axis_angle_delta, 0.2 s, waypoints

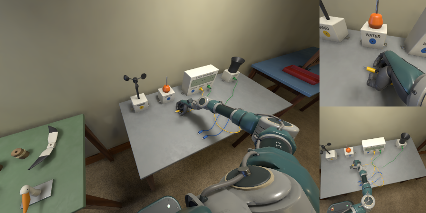R 559 -369 -1, 6 52 -85, 99 -13 -1, 11, tips 17 28 106, 17 66 107, 7 43 74, -10 40 66, -21 39 59. Base. Head -24 48. Camera 125 -38 647, 61 -27 -74, -41 -91 0

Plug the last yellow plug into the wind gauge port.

position: 0.0 0.0 -0.4; rotation: -0.99 0.00 -0.11 0.1; gripper: 1.2; thumb: 0.0 0.0 0.1; index: 0.0 0.0 0.0; middle: 0.0 0.1 -0.1; ring: 0.0 0.1 -0.1; little: 0.0 0.0 0.0
base: 0.0 0.0 0.0
head: 0.0 -0.5
